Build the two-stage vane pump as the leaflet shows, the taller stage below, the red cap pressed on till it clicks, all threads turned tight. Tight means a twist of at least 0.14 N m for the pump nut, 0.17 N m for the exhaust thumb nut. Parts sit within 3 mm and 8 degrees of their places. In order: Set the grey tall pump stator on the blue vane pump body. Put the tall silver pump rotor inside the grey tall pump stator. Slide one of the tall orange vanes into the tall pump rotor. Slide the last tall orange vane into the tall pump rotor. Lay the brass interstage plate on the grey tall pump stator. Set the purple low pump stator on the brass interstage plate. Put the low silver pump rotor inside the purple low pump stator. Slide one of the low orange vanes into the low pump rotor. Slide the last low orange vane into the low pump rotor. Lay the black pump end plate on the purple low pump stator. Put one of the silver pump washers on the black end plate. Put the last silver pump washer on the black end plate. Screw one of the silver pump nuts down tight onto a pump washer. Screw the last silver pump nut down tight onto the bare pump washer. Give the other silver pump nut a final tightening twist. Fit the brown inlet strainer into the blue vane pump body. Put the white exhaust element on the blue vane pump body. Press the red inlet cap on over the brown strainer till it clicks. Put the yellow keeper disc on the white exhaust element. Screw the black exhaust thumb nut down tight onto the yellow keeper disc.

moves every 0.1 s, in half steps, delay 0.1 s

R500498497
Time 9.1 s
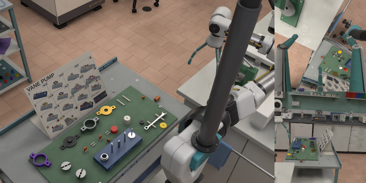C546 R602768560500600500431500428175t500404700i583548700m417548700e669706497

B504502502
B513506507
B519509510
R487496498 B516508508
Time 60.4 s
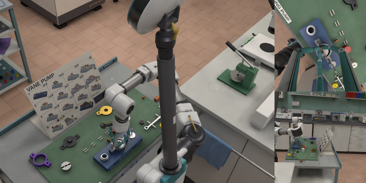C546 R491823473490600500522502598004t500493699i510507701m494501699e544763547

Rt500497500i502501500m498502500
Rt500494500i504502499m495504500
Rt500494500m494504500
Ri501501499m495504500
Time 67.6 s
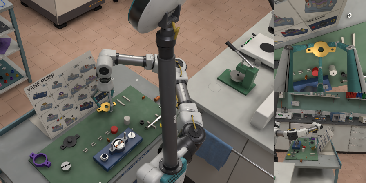C546 R472831542500600500600500502060t500467699i532519699m466520699e560769551

hold
R504480483500498500500
R510464465500496500500
R518446438500494500500
R525440415500490500500
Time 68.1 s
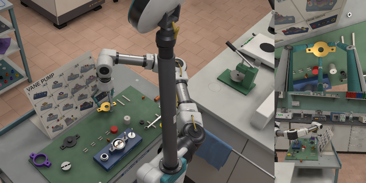C546 R473829540500600500600500503060t500467699i532518699m467520699e560768551

R531438395500486500500
R536438382500484500500
R539440377500484500500e494468492
R540442374499484498500e489464491
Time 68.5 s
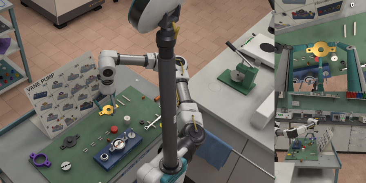C546 R477820525499600500600501510060t500467699i532518699m467520699e561764551

R540444374499484498500
R541444373499484498500
R540444371499484498500i485488496
R541450373499484498500
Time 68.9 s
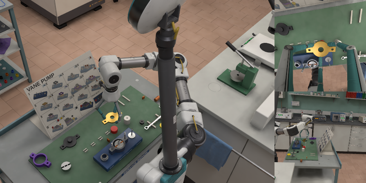C546 R483811505499600500598501519060t500467699i532518699m467520699e558758549

R538472378499486498500
R536496388499488498500
R527520411499492498500e470490489
R519530436e479500494
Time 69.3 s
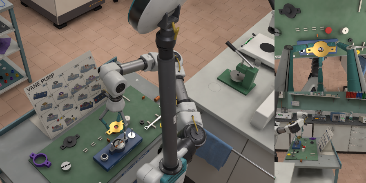C546 R489806486500600500596500527060t500467699i532518699m467520699e551752546

R511524464500498500500t501512498i484489496m512492498
hold
R503504492
hold
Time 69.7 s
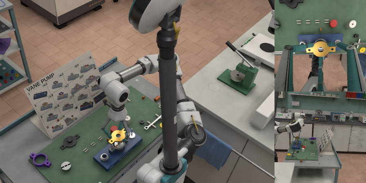C546 R492810478500600500596500529060t500467699i532518699m467520699e547751545

hold
hold
R500500497
R500502497501500502500
R502502496
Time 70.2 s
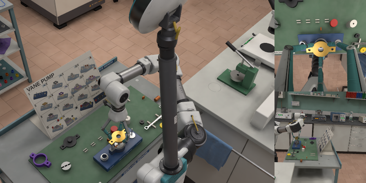C546 R492810478500600500596500529060t500467699i532518699m467520699e547752545

R502502496
R500504497
R500506497
R500516497
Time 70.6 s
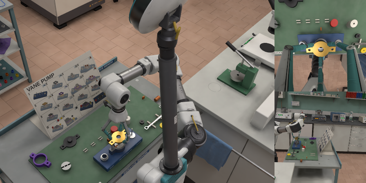C546 R492812478499600500596501529060t500467699i532518699m467520699e547752545

R500526497
R500534497
R500536497
R500536497
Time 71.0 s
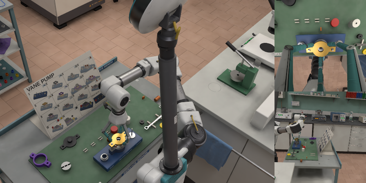C546 R492816478499600501596500529060t500467699i532518699m467520699e547754545

R500536497
R500530497
R500524497
hold
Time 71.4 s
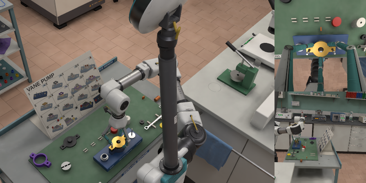C546 R492822478499600501596501529060t500467699i532518699m467520699e547758546

hold
R500500497t501513497i484488496m511492498
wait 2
R500500497t500506499i492494498m506496499
Rt500500501i500500501m501500500
Rt500499500i501500500m499501500
Rt500499500i501501500m499501500
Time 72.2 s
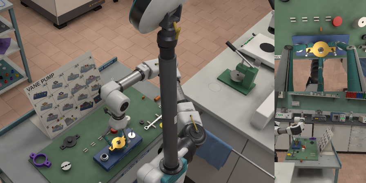C546 R492824478499600501596501529064t500465699i534519699m465521699e547759546

Rt500498499i502501499m498501500
Rt500497500i502501500m498501500
Rt500492500i504503500m495502500
Rm497501501
Rm499500500
Rm501499500
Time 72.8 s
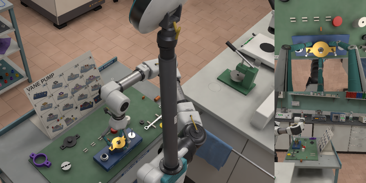C546 R492824478499600501596501529075t500458699i538521699m461523699e547759546

R499486496i500500501
R499462496
R499436496t500498500i501501500m499501500
R496414495e505456488
